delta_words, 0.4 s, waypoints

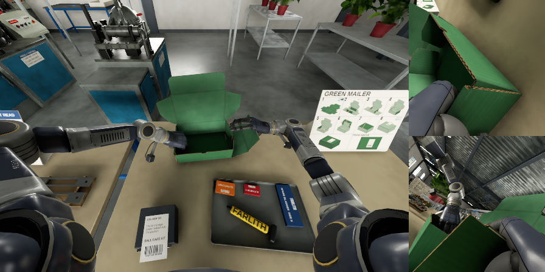R 168 504 427, -76 64 3, -64 -77 2, 96, tips 17 -8 123, 21 106 124, 4 106 125, -13 106 122, -28 103 103. L -129 578 405, -8 93 36, -100 -8 -1, 4, tips 14 -32 123, 19 -51 124, 5 -51 124, -12 -52 120, -28 -51 109. Base. Head 0 50. Camera 1377, 0 77 64, 100 0 0

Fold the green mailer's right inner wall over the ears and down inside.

R right 28 down 7 away 1 ccw 1 close 7t499505502i500495501m500496501r500496500l500497501 L right 1 down 3 tipaway 0 close 4t504471488i501513495m500504498r500500500l500500500 B500500500
